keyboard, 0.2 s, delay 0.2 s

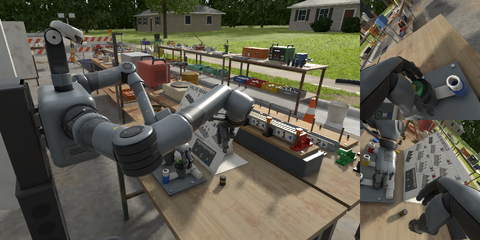R 163 416 743, -1 100 0, 1 0 100, 46, tips 17 16 124, 26 78 125, 6 78 125, -13 40 67. L -5 580 861, -1 100 2, -73 -2 69, 69, tips 17 -4 124, 27 -89 125, 6 -89 125, -13 -40 67. Base. Camera 665, 0 39 92, 100 0 0

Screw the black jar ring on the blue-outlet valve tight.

L> d1 s1 q21 x1
